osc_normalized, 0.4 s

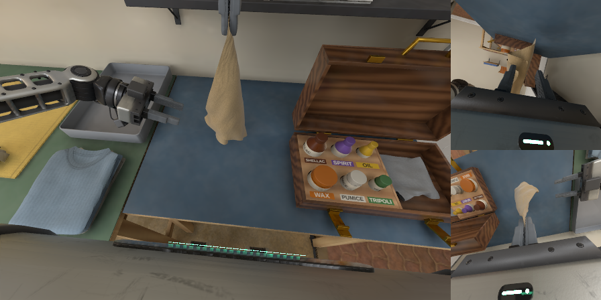R 422 27 358, 0 0 -100, 4 100 0, 2. L 419 161 152, 1 -92 -39, 100 2 -1, 41. Base. Head 5 58. Camera 109 6 486, 53 5 -85, 9 -100 0

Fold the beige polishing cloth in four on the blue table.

[0.000, 0.002, 0.009, -0.006, 0.000, 0.439, 1.00, 0.000, 0.000, 0.000, 0.000, 0.000, 0.000, 0.26, 0.000, 0.000, 0.000, 0.000, 0.000]
